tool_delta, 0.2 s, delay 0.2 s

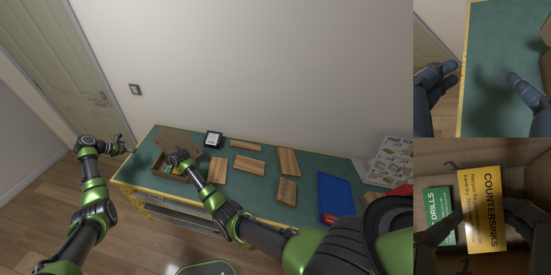R -170 792 530, 10 94 33, 96 0 -27, 50, tips 0 -32 145, 12 34 147, -12 35 146. L -463 670 587, 7 69 72, 93 22 -29, 65, tips 0 42 145, 12 -41 146, -12 -41 147. Base. Camera 840, 0 71 70, 100 0 0

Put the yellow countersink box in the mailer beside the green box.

R491500522500500500485t500510498i500488498m500494499 L500500500500500500501t500500500i500499500m500500500 B500500500
